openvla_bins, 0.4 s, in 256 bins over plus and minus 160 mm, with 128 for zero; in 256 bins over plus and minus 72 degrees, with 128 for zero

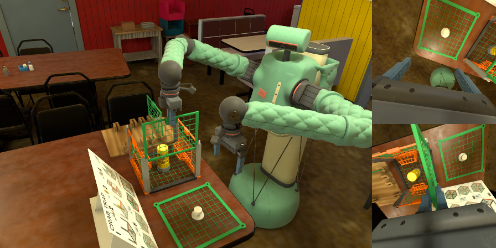R -58 -9 1070, 0 85 53, 42 48 -77, 13. L 150 132 960, 0 85 53, -55 -44 71, 110. Camera 903, 0 -85 -53

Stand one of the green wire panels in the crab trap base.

128 184 162 128 128 128 0 128 128 128 128 128 128 255
